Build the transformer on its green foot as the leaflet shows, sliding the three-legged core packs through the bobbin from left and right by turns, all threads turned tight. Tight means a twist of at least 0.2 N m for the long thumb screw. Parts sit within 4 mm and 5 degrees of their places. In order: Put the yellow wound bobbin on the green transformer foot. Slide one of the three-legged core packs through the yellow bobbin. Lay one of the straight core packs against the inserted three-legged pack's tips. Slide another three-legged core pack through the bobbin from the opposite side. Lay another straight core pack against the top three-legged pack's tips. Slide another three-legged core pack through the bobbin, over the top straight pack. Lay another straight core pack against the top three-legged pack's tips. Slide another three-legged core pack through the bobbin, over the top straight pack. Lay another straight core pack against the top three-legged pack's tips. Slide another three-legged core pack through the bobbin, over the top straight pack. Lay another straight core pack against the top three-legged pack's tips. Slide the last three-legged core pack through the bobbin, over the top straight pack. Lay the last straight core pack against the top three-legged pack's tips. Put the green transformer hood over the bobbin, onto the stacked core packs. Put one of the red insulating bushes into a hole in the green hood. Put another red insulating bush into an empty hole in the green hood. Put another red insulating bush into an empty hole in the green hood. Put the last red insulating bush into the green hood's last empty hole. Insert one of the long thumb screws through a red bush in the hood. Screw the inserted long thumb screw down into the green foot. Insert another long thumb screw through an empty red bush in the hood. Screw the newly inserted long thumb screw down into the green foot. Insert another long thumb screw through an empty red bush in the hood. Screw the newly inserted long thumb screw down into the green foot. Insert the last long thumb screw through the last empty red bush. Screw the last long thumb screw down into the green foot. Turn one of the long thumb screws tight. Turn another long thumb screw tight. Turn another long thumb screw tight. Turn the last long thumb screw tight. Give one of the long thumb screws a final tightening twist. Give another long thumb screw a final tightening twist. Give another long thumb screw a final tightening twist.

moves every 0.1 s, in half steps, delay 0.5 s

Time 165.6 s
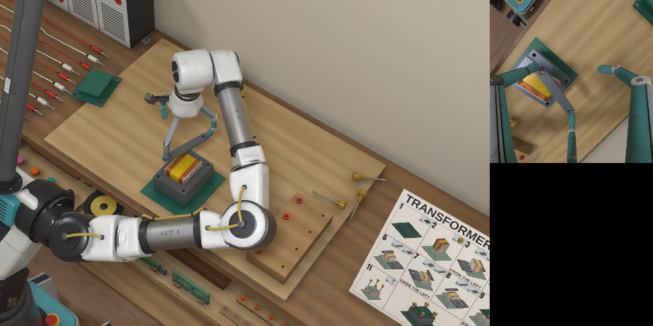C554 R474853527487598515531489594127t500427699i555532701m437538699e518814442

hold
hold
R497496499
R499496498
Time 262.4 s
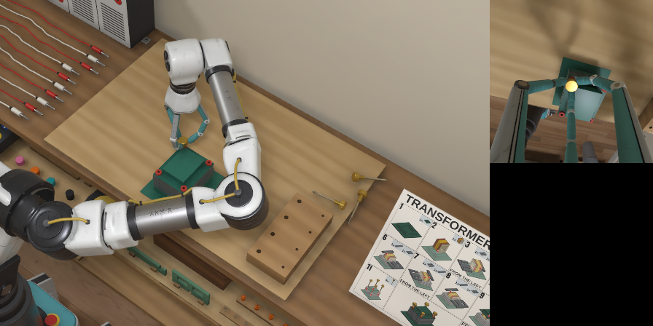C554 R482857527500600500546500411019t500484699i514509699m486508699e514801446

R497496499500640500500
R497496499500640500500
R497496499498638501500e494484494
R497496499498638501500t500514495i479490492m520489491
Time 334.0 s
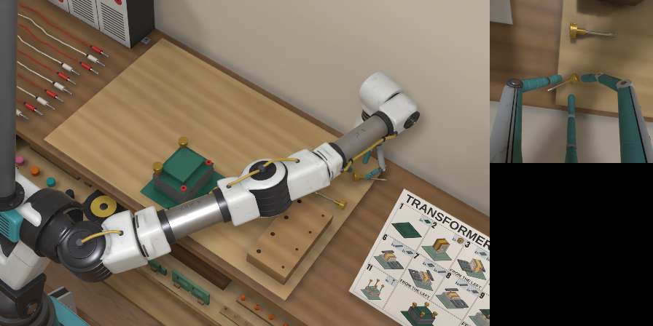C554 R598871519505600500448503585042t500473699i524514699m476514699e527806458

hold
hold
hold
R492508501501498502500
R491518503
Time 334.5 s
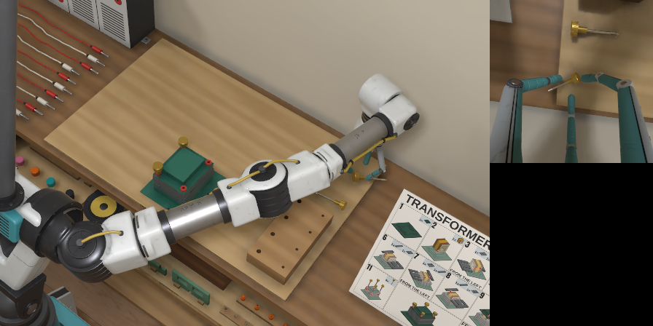C554 R598871519505600500448503585042t500473699i524514699m476514699e527807458

R491532503499496504500
R491538503
R490538501
R493530498
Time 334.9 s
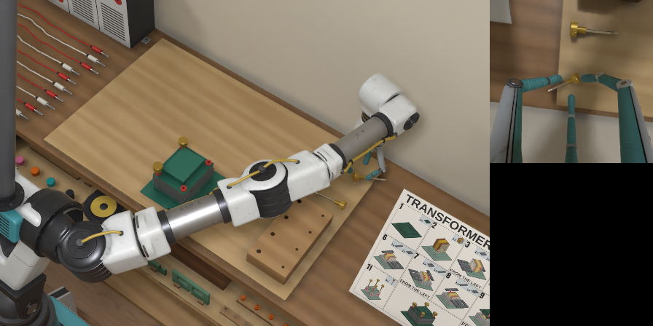C554 R598871519505600500448502586042t500473699i524514699m476514699e527807458

R494518496
hold
hold
R493496498t500502500i498498500m502499500
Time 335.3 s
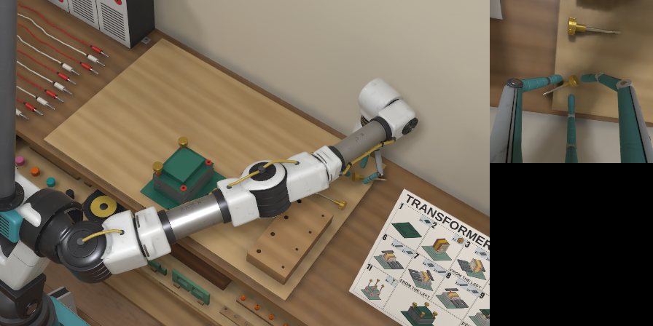C554 R597878520503600500447502585042t500473699i524514699m476514699e527810460

Rt500508500i493496500m507496500
Rt500511500i490494500m510494500
Rt500511500i490494500m510494500
Rt500501500i499499500m501499500
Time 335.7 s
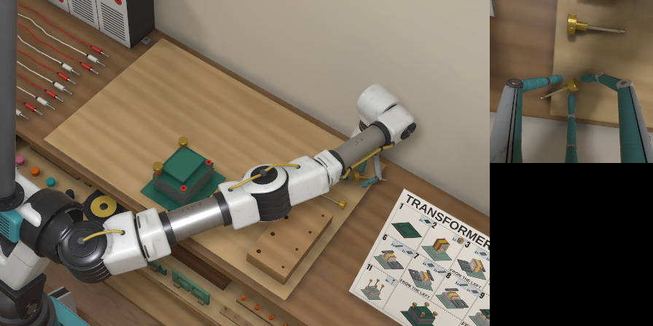C554 R597881520503600500447502585042t500473699i524514699m476514699e527811459

Rt500504499i493496498m506496498
Rt500510496i486492494m513493494
Rt500517494i479488491m521488491
Ri479488491m518492493
Rt500508498i486491494m511496497
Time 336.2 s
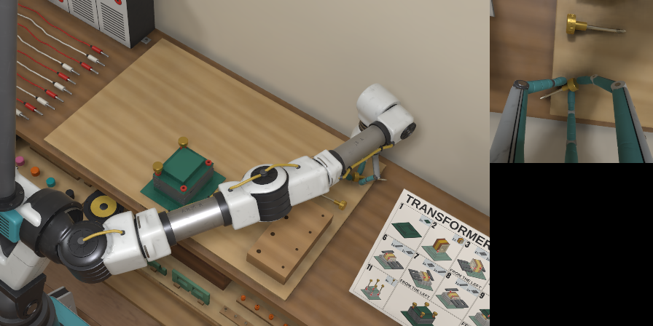C554 R597881520503600500447502585018t500485699i514508700m486508699e527811459

Ri486490494m511497497
hold
hold
hold
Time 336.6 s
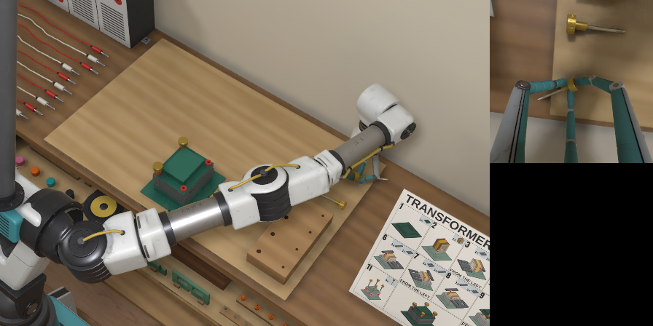C554 R597881520503600500447502585012t500488698i512508699m490504697e527811459

hold
R492496496
Rm512498496
hold
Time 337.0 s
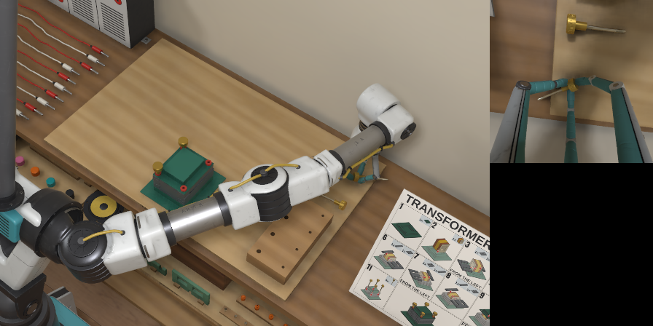C554 R597881520503600500447502585012t500488698i512507699m490505698e527811459

hold
R491482497
R486466496501500504500
R466444494506504513500
R443434494510506522500
R415434491512510536500t500509497i484488493m514498496
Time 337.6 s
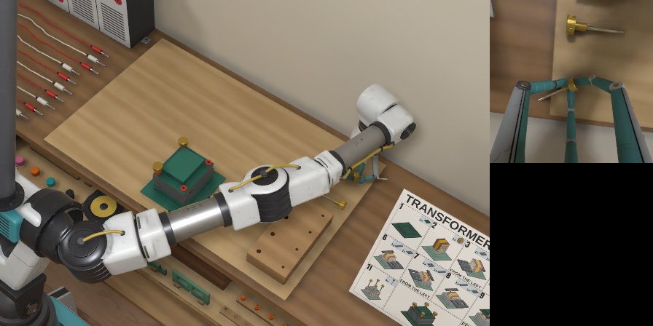C554 R597881520503600500447502585012t500488698i512507699m490505698e528811458

R392442488516514547500t500511496i482487492m516496495
R382450487516514554500t500513496i479486491m518495494
R377452486517514556500
R375452487515514558500e514524441
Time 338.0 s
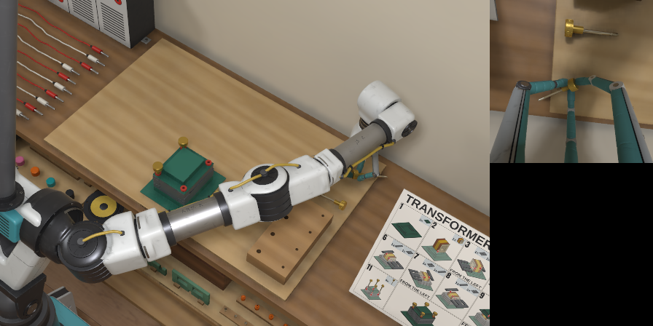C554 R594875520499600502448498585012t500488698i512507699m490505698e528808456

R373454488513514559500i479487491
R374456490512514561500
R374458490512512561500
R374460490512512561500
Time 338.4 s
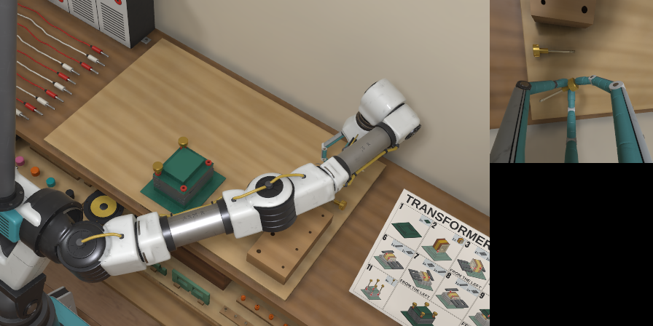C554 R575865519473596512458477588012t500489698i513507699m491506698e531808445

R372460490510510560500
R372458490508510561500
R370460491508508563500
R370460491508506563500
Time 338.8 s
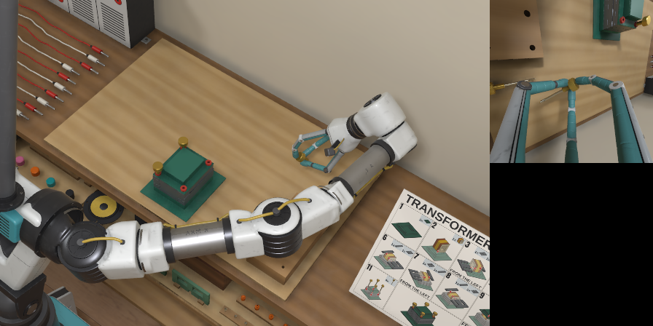C554 R552857518444580523476459588012t500489698i513507699m491506698e533813432

R371462493508506563500e493540435
R378468495507504559500t501511496i478488490m516495494
R391478495505504553500
R422496495502502537500
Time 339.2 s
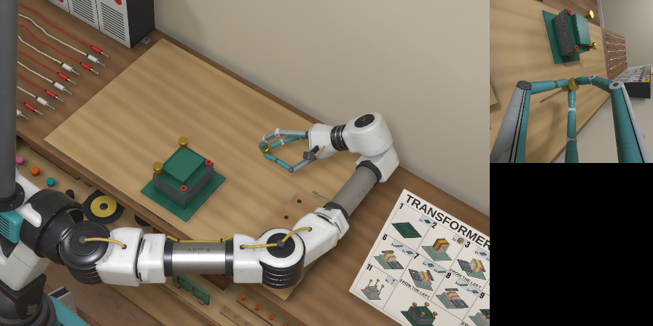C554 R529848517422555531498449586012t500489698i513507699m491506698e533821419

R454510496501502521500
R480514498501500508500t501508497i481489492m512497496
Rt501506498i484491493m509498497
Rt501506498i482490492
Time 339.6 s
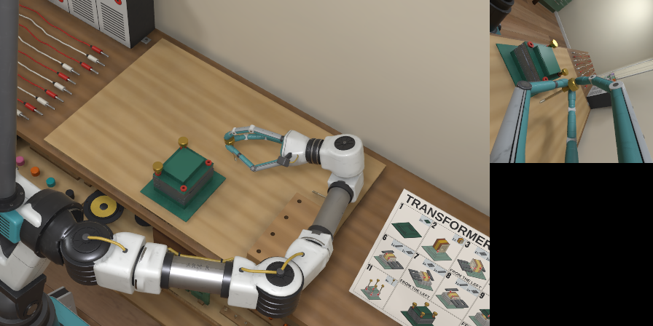C554 R506840516409523535519448583012t500489698i513507699m491506698e531827408

Rt501506498i480489491
Rt501506498
hold
hold
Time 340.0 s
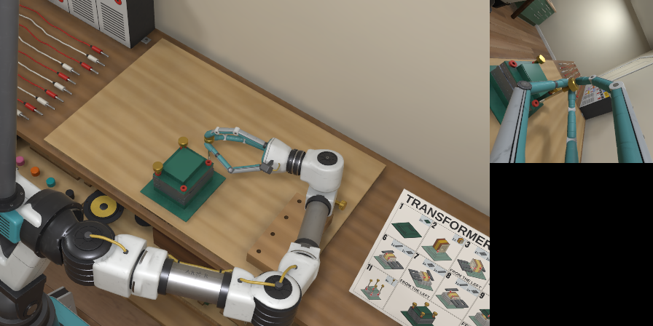C554 R499841515407511536526451583012t500489698i513507699m491506698e531830405

R498498501
R499498503t501506498m510500497
hold
hold
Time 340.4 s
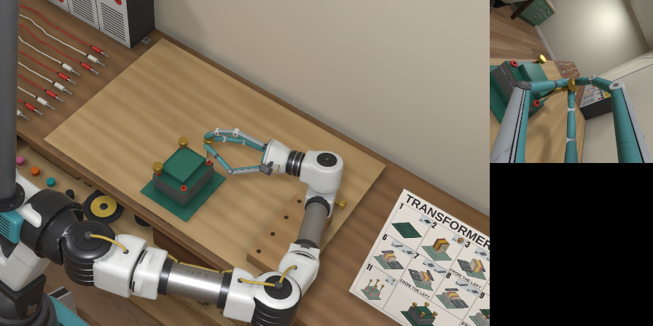C554 R499841515407511536526451583012t500488698i512507699m490506698e531830405

hold
R497498499
R498500501
R498504501499500498500
R498506501
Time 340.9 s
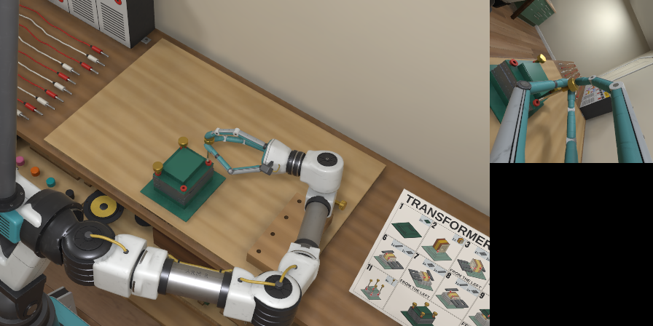C554 R499841516407511536526451583012t500488698i512507699m490506698e531830406

R498508501501500496500
R498510501
R496512501
R496512499t501506498i482488491m511501497
R496512499t501507498i481487491m512500497
R496510499t501509497i479486490m514499496
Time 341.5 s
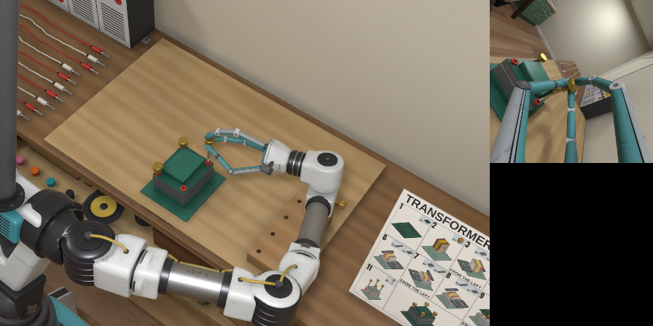C554 R499842516407511536526451583012t500488698i512507699m490506698e531830406

R497510499t501511497i478486490m516498495
R497510499t501511496m517498494
R497510499t501511496i479487490
R496510501t501511496
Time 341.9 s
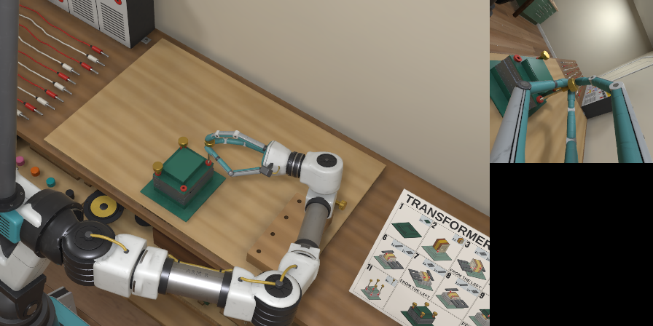C554 R499845516407512536525450583012t500488698i512507699m490506698e531830406

R496510501
R498512501
R497512499
R497512499
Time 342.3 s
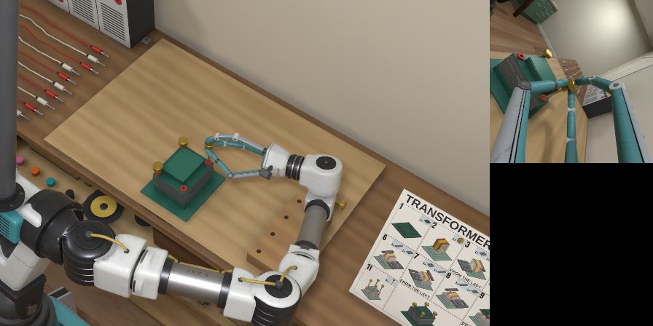C554 R499847516407512536525450583012t500489698i512507699m490506698e531831406

R496510499
R498510501t501510497
R498510501t501505499i485490494m510501498
R497510499t501505499
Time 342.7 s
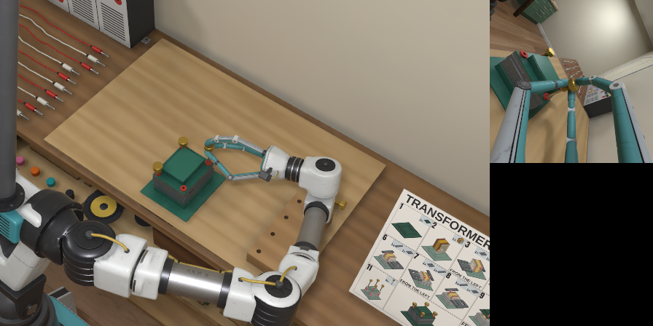C554 R499850516407512536525450583012t500489698i512508699m490506698e531832406

R496508499t501506498i483488492
R496504499t501506498i481487491
hold
hold
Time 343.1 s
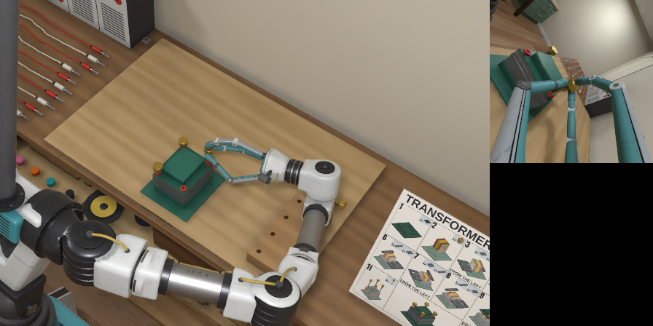C554 R499852516407512536525450583012t500489698i512508699m490506698e531833406

hold
Rt500503499i490494496m505500498
Rt500501500i500500501m500500501
Rt500499500i501500500m499501500
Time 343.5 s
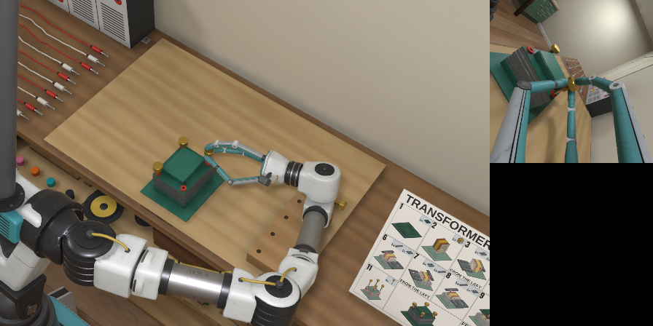C554 R499854516407512536525450583012t500488698i512507699m490506699e531833406

Rt500498500i501500500m499501500
Rt500497500i501501499m498501499
Rt500497500i502501500m498502500
Rt500490500i507504500m491506500
Rt500490500i506503500m490507500
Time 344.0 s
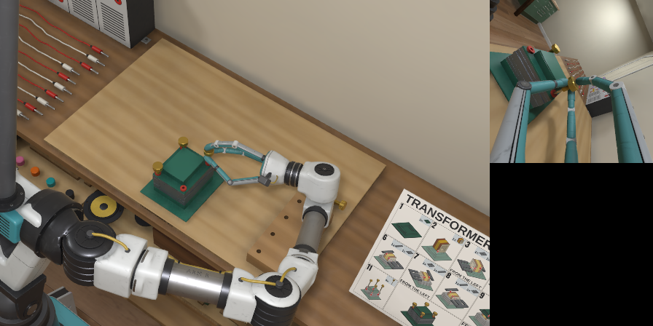C554 R499854516407512536525450583015t500488699i514508700m489506699e531833406

Rt500494501i504502500m491506501
Rm497502501
R498496501499500498500t500496500i504502500m498501500
R498494501496500493500t500496500m499500500
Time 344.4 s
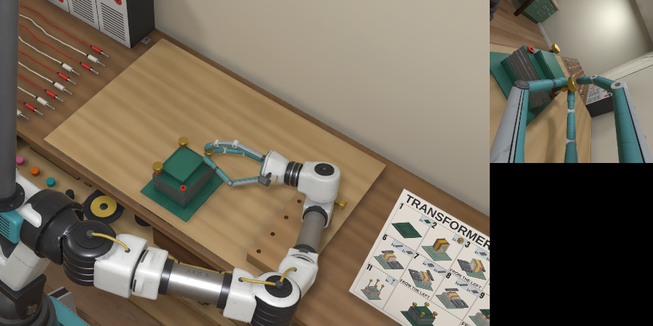C554 R499854516407512536525450583024t500482699i517510699m484508699e531833406

R497488499491500480500
R496480499486500465500
R494472500481500449500
R492470501476500436500e503440509
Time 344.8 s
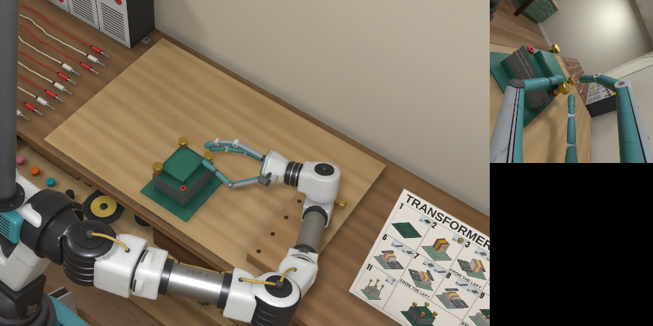C554 R499854516407513536525450583039t500475699i522512699m476514699e531833406

R488472502472500429500
R486474503470500424500
R485478505469500422500
R484480508469500422500
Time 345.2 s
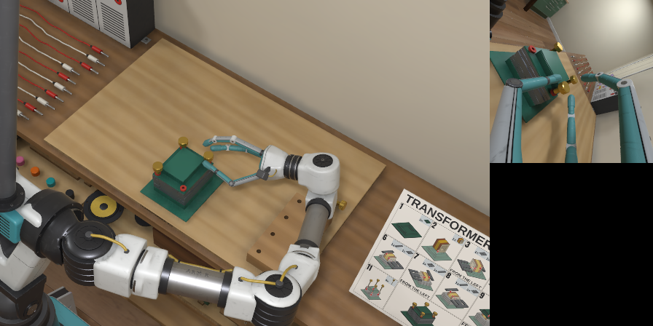C554 R499852516411531534517452586044t500472699i525514699m475514699e531828406

R484484508474500429500
R485488507478500442500e493426549
R487494504482500453500
R486494503485498461500e468380525
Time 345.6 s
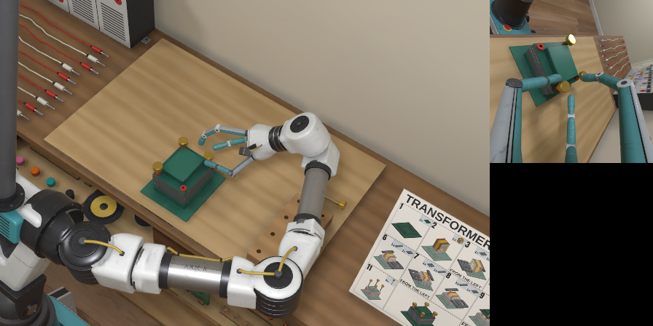C554 R499851516434571525498465594044t500472699i525514699m475514699e532816410

R484496503485498461500e447344524
R485496505483500455500e417308530
R488494502485502455500e403318537
R491494499488502464500e414364533
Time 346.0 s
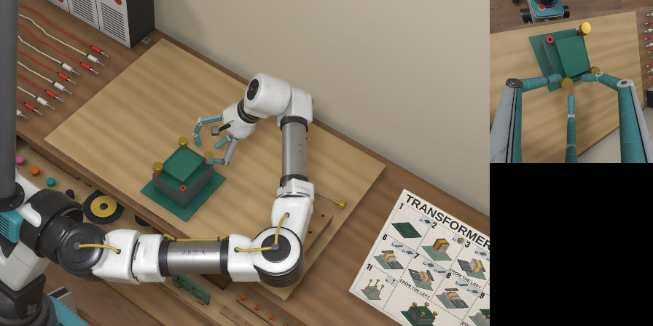C554 R499851516465593513488481598044t500472699i525514699m475514699e531803420

R497496497492502477500e441418524
R499498498496500489500
hold
hold
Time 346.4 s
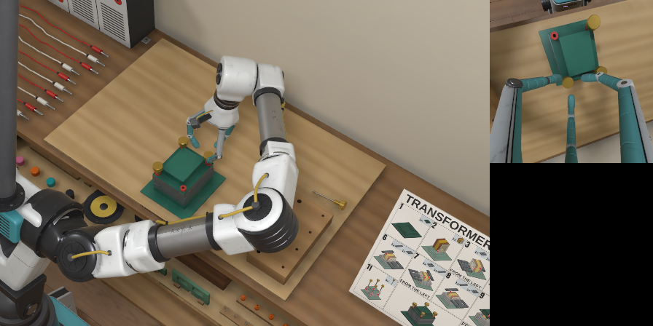C554 R498851517489599504484495599044t500472699i525514699m475514699e519774426

R497498499
hold
R496498499500490500500e511514502
R496498499500470500500e528536503
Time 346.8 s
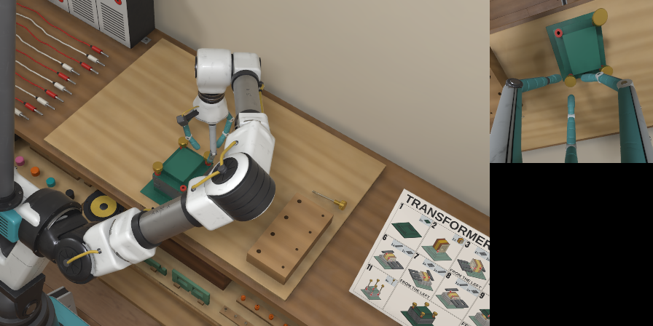C554 R498851516500600500484500599044t500472699i525514699m475514699e511763428

R497500499500442500500e549566502
R498502501500408500500e566596507
R500502500500384500500e561596511
R500502500500372500500
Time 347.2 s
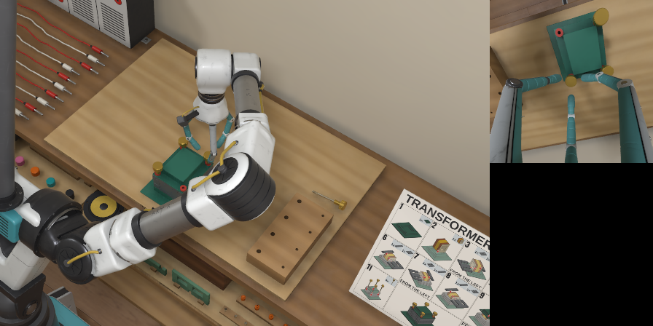C554 R498851516500600500483500599044t500472699i525514699m475514699e511763428

R497500499502368499500
R495500497502366499500
R496502499502366499500e512526504
R498502501499366498500
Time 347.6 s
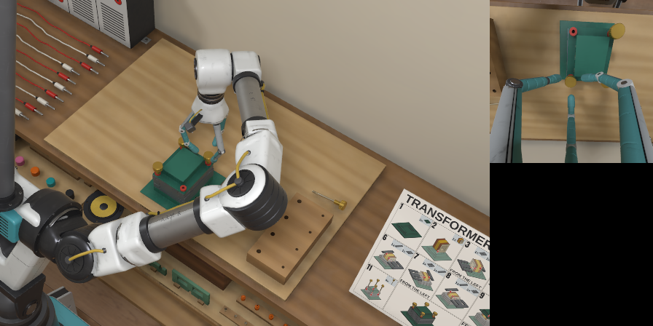C554 R498852516499600500440500580044t500472699i525514699m475514699e520776430

R498502501499366498500
R497500499500364500500
R497502499500364500500e509520501
R497502499502364499500
